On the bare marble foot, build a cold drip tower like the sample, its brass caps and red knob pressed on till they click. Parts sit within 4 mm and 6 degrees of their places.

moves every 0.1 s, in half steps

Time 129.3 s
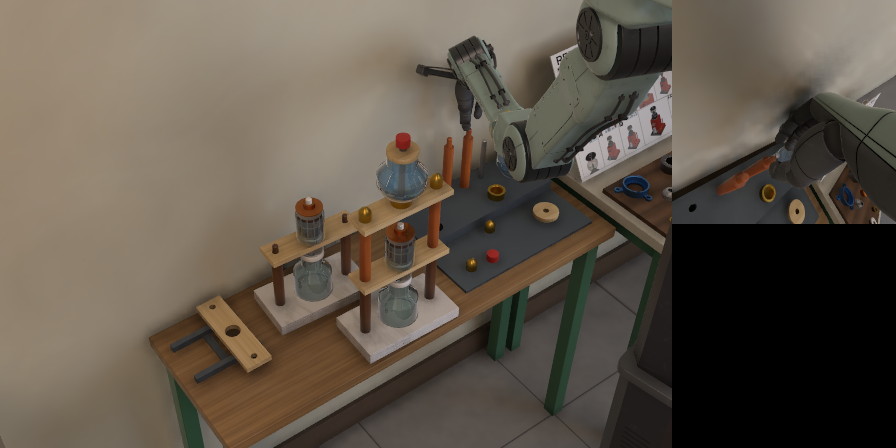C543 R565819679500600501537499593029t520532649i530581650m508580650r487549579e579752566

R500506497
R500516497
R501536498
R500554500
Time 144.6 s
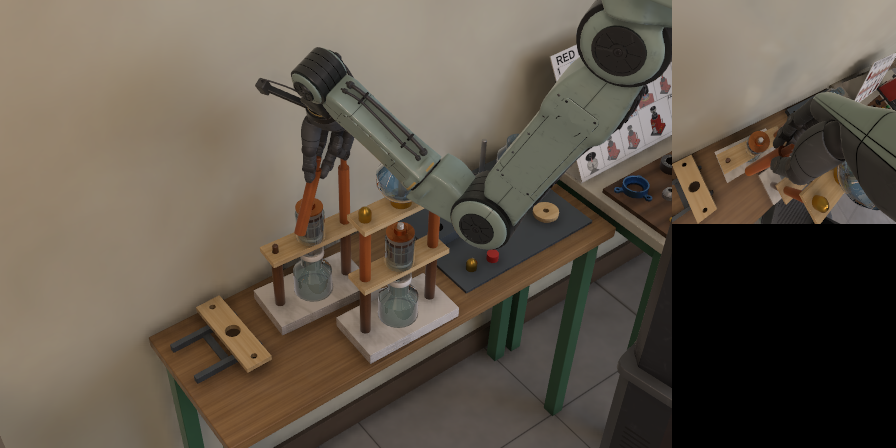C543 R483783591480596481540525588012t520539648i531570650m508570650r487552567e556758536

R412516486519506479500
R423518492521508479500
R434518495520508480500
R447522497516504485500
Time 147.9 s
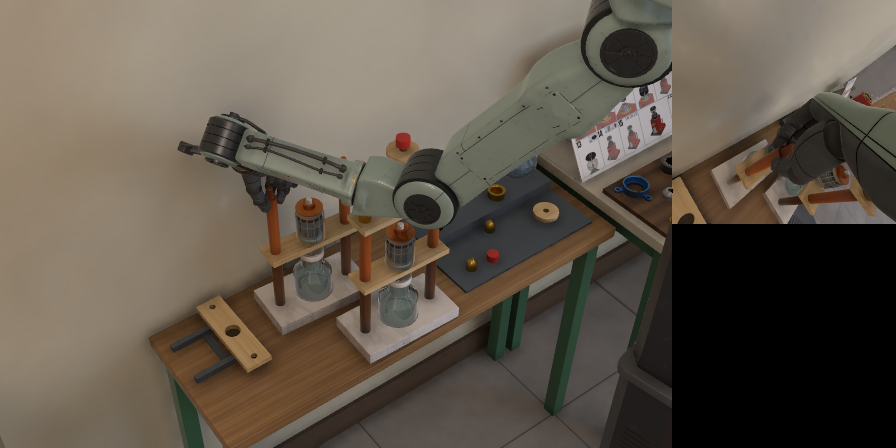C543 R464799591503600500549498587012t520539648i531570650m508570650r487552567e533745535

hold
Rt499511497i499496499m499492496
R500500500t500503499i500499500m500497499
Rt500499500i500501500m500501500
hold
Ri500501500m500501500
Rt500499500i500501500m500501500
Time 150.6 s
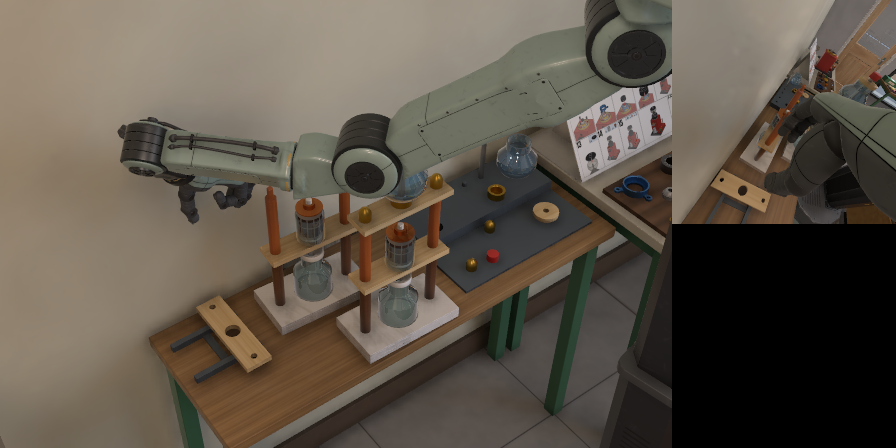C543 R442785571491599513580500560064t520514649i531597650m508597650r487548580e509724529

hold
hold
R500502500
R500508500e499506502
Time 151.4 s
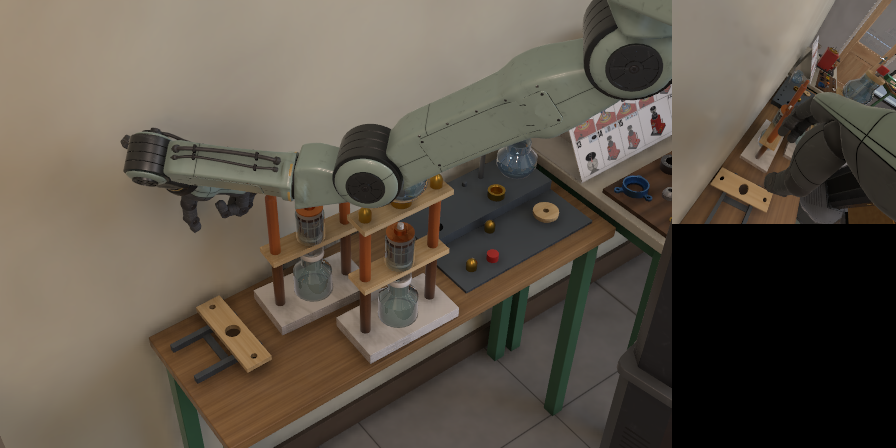C543 R442792571491599513580500560064t520514649i531597650m508597650r487548580e510729529

R500544500e497536500
R500544500e497536500
R500538500e500538500
R500538500e500538500
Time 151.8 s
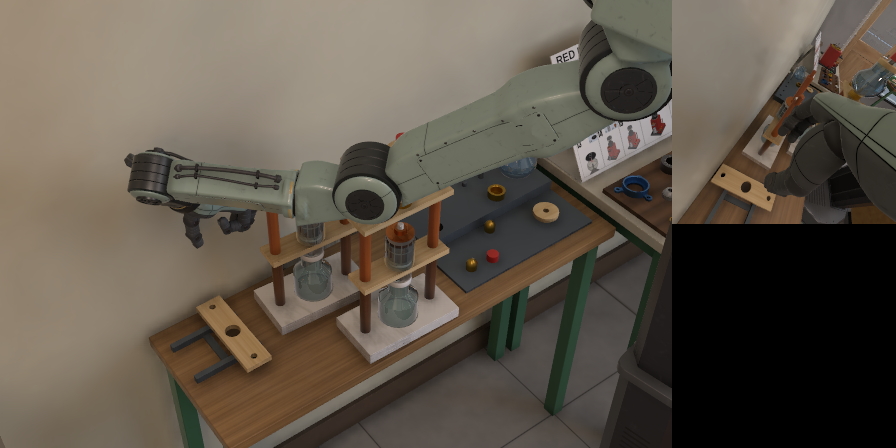C543 R442801571491599513580500560064t520514649i531597650m508597650r487548580e509737529

R500536500e500538500
R500536500e500538500
R500538500e500538500
R500538500e500538500
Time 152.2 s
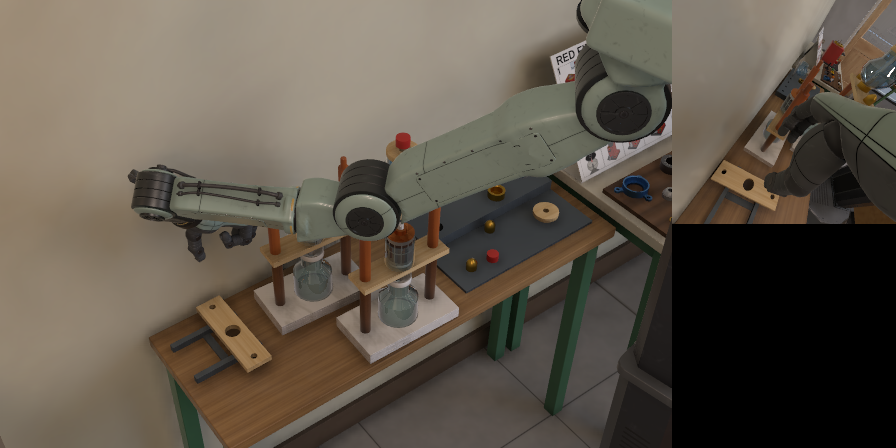C543 R442810571491599513580500560064t520514649i531597650m508597650r487548580e509745529

R500538500e500538500
R500536500e500538500
R502536501e500538500
R502536501e500536500
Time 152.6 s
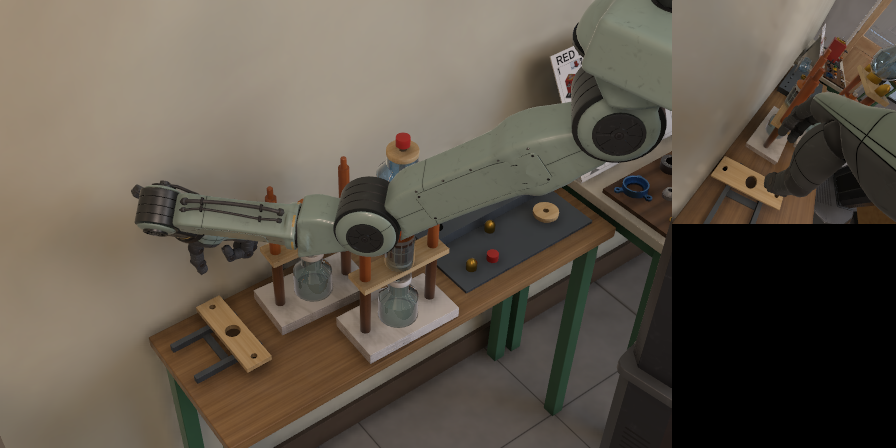C543 R442818571491599513580500560064t520514649i531597650m508597650r487548580e509754529

R500534500e500536500
R500534500e500538500
R500536500e500538500
R500538500e500538500
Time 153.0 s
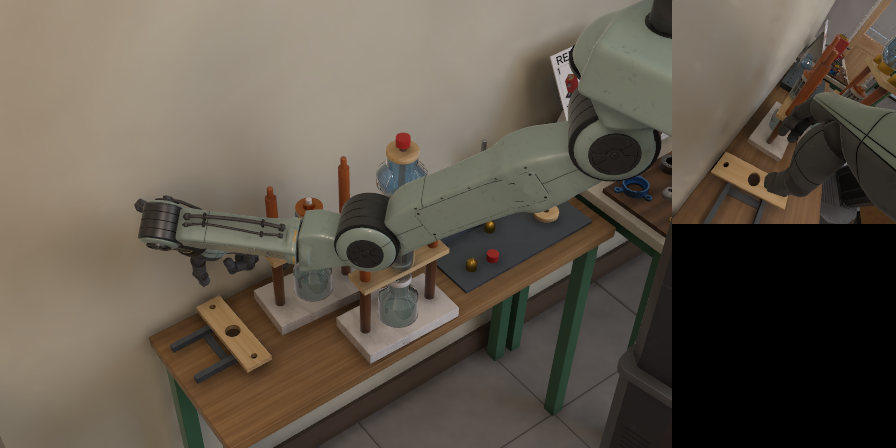C543 R442826571491599513580500560064t520514649i531597650m508597650r487548580e509762529

R500540500e500538500
R500538500e500538500
R500538500e500538500
R500536500e500538500
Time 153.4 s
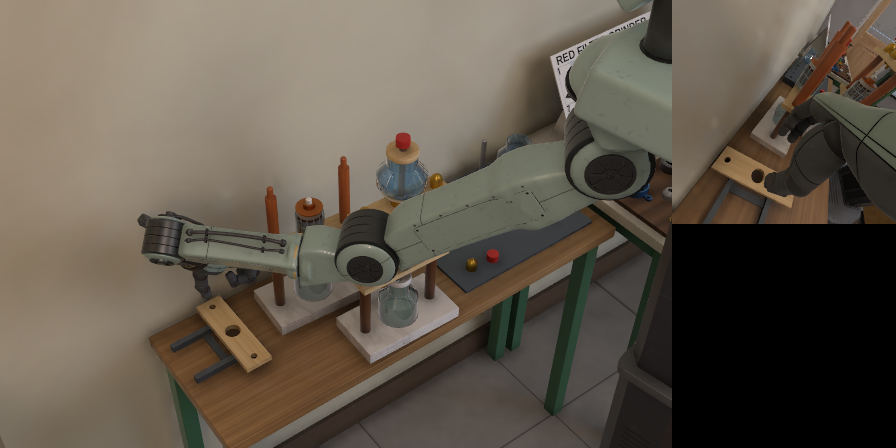C543 R442835571491599513580500560064t520514649i531597650m508597650r487548580e509770529

R500538500e500538500
R500536500e500538500
R500536500e500538500
R500538500e500538500
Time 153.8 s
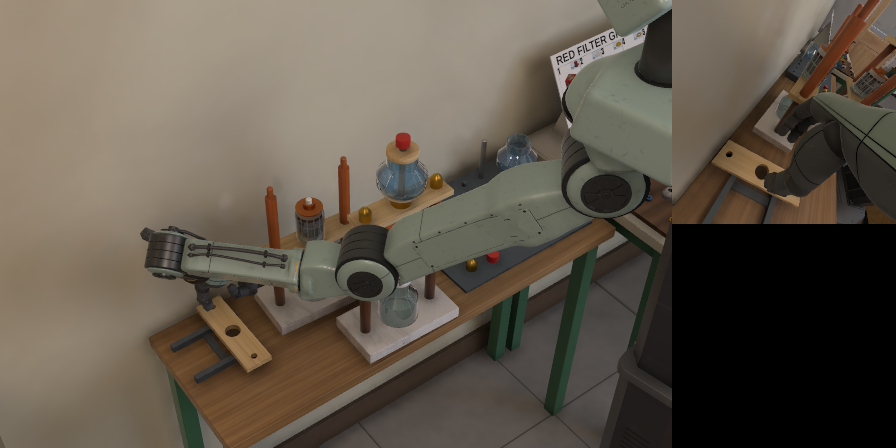C543 R442843571491599513580500560064t520514649i531597650m508597650r487548580e509779529

R503538500e500540500
R502536501e500538500
R500536500e499536502
R500538500e499536502
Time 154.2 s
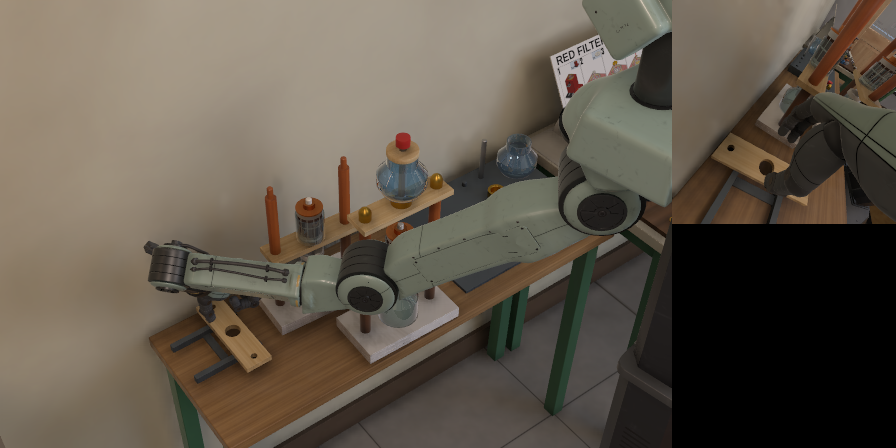C543 R442852571491599513580500560064t520514649i531597650m508597650r487548580e509787529

R500538500e500536500
R500536500e500536500
R500532500e500538500
R500528500e500540500
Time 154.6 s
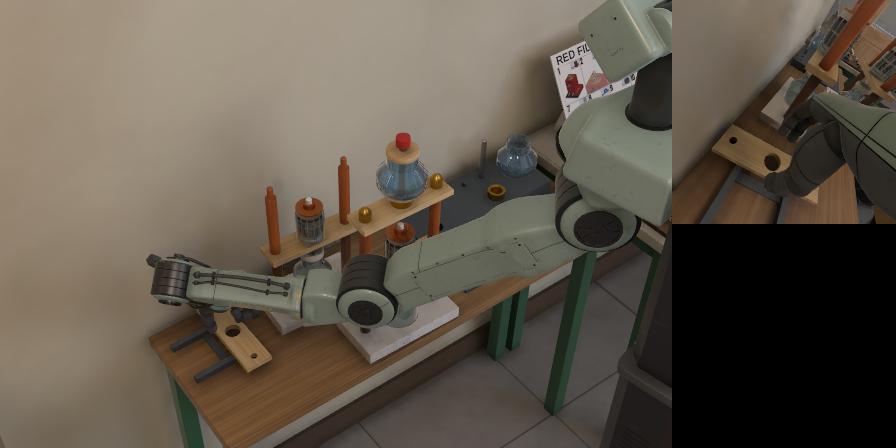C543 R442860571491599513580500560064t520514649i531597650m508597650r487548580e509796529

R500522500e500536500
R500512500e500520500
Re500506500
hold
hold
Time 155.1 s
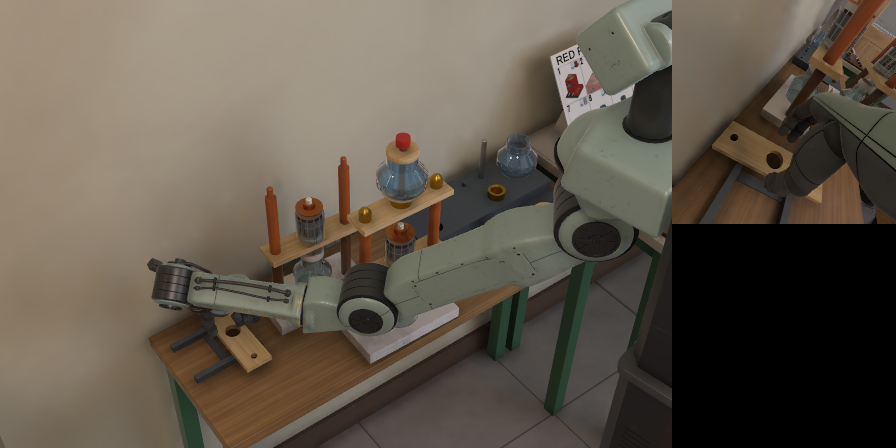C543 R442862571491599513580500560064t520514649i531597650m508597650r487548580e509801529

R501520498500502500500
R503536500
R502538501
R499530502
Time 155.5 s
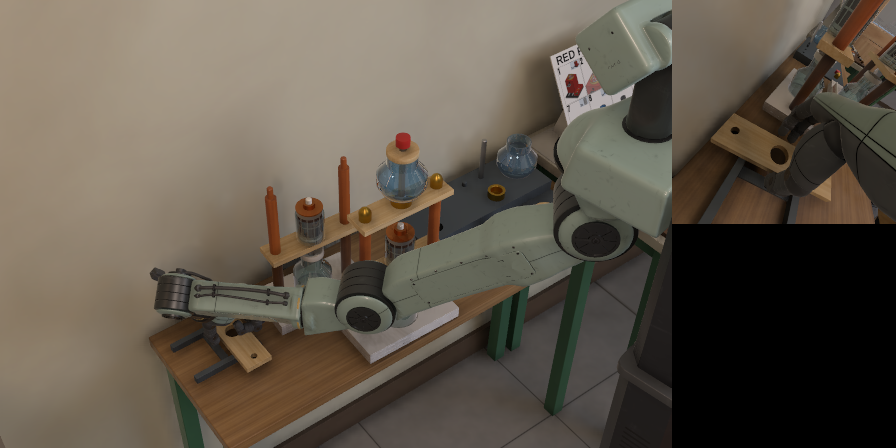C543 R442869571491599513581499559064t520514649i531597650m508597650r487548580e509799529

R500516500
hold
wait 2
Rt500503500i500498500m500498500
Rt500506500i500495500m500494500
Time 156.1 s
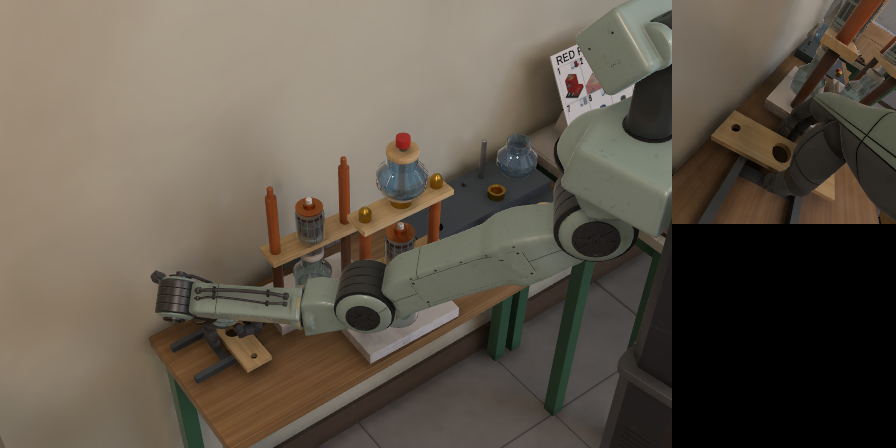C543 R442870571491599513581500559064t520514649i531597650m508597650r487548580e508799529

Rt500506500
Rt500505500i500495500m500494500
Rt500499500i500495500m500499500
Ri500495500
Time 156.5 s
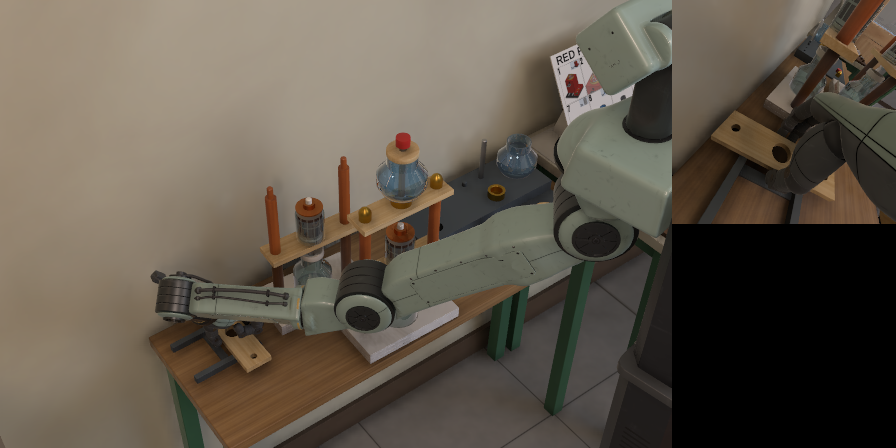C543 R442870571491599513581500559054t520519649i531592650m508592651r487548580e508799529

Rt500505500i499498500m500496499
Rt501517498i499495499m500492498r500501497
Rt502527495i499491498m499488496r500500496
Rt502527494i499489497m499488496
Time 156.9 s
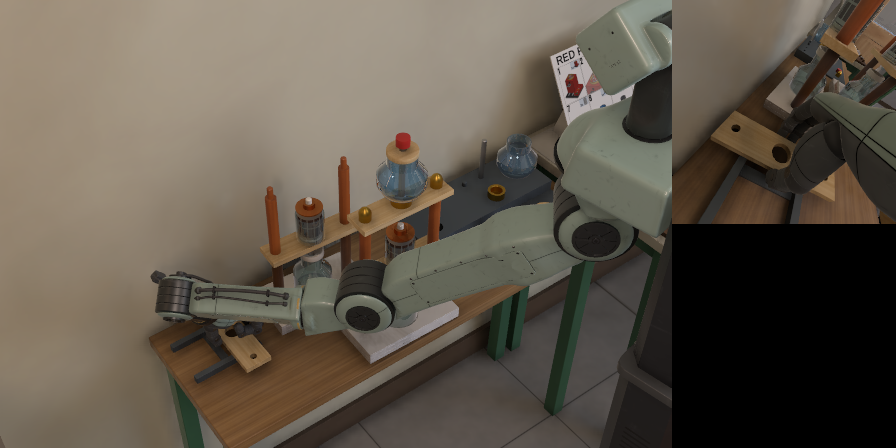C543 R442870571491599513581500559051t520520649i531590650m508590650r487549577e508799529

Rt502527494i499487498m499486496r500500497
R500490500r500500497
R500482500r500500497
R500486500r500501497
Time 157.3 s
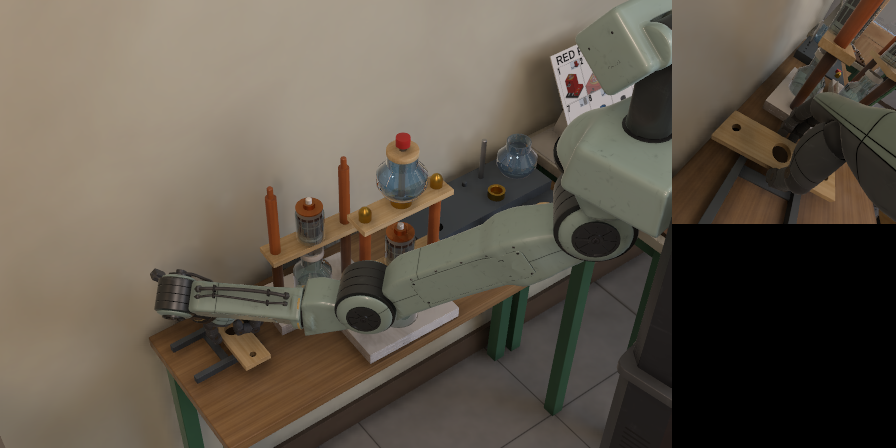C543 R442868571491599513581500559050t520521649i531590650m508590650r487548573e509800529

Rr500501497
hold
Rt501526494r500501497
hold
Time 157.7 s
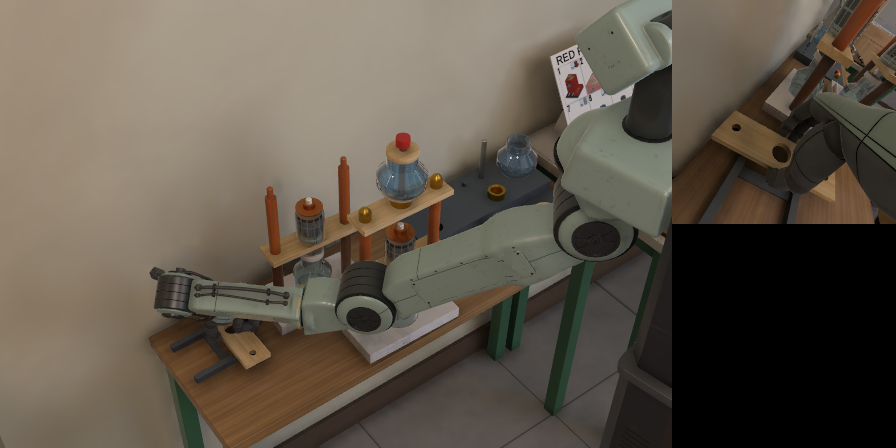C543 R442867571491599513581500559050t520521649i531590650m508590650r487550570e509800529

R500494500
R500488500r500502498e500490500
R500480500e500478500
R500472500e500470500
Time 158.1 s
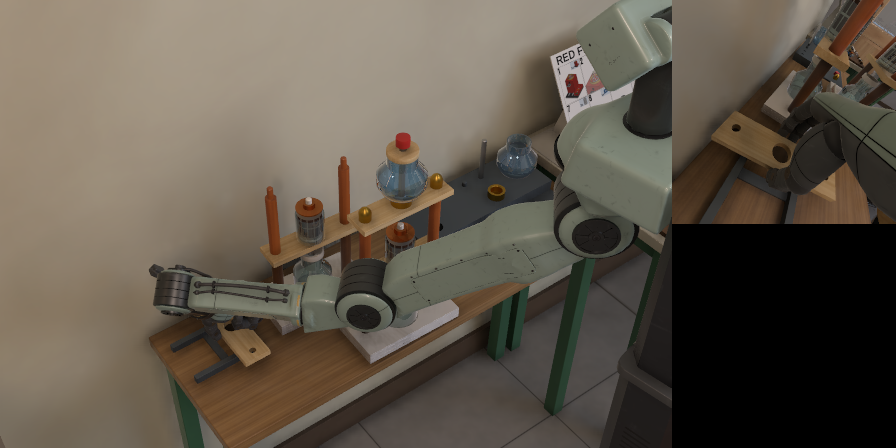C543 R442865571491599513581500559050t520521648i531590650m508590650r487552567e509797529

R503466500e500466500
R502458501e502460501
R500452500e500458500
R500450500e500460500
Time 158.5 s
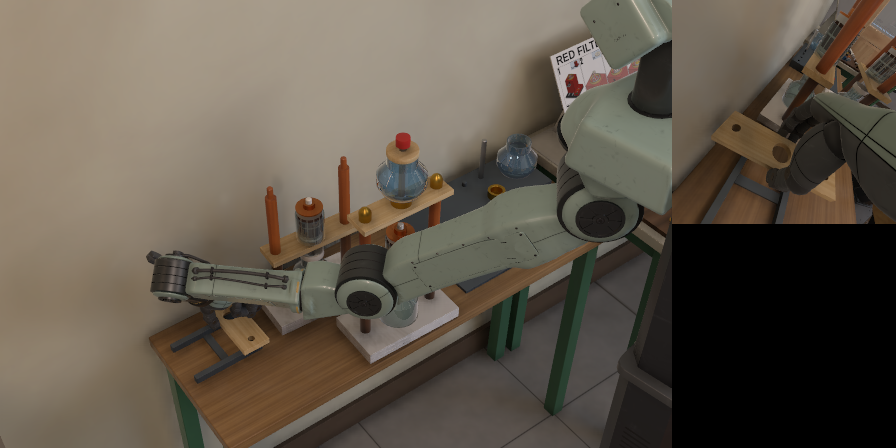C543 R442856571491599513581500559050t520521648i531590650m508590650r487552567e509789529

R501452498e500462500
R503458500e500462500
R500462500e500460500
R500460500e500460500
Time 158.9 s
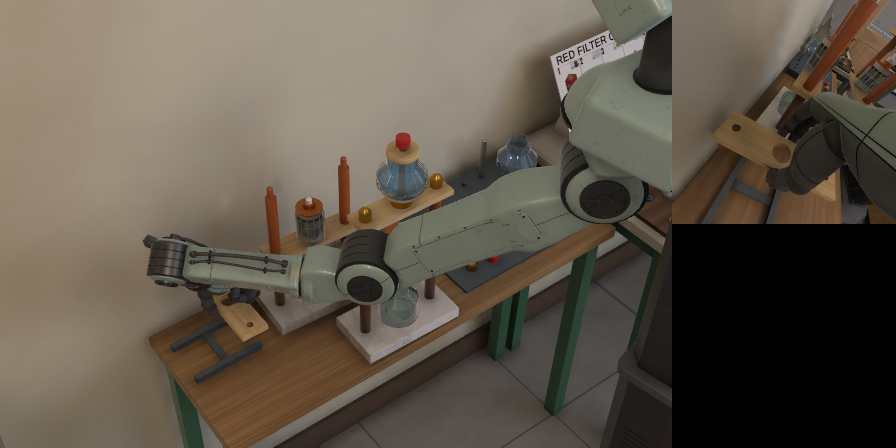C543 R442846571491599513581500559050t520521648i531590650m508590650r487552567e509780529

R500458500e500460500
R500460500e500460500
R500462500e500460500
R500460500e500460500
